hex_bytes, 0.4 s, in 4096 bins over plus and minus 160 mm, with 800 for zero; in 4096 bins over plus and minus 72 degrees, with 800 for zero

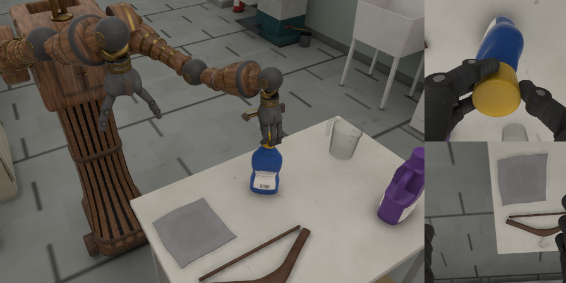R -231 555 773, 0 100 0, 87 0 49, 126, tips 0 -75 145, 23 74 147, 0 74 147, -23 74 147. L 180 786 961, 4 100 0, -26 2 97, 41, tips 0 32 144, 23 -5 147, 0 -27 146, -23 -22 146. Camera 1049, -1 64 77, 100 2 0

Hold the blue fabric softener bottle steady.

81D7F97FB80080080300080080080080080080080080080080080080080B8477F482C80CC54CB6800800800800800800800800800800800800
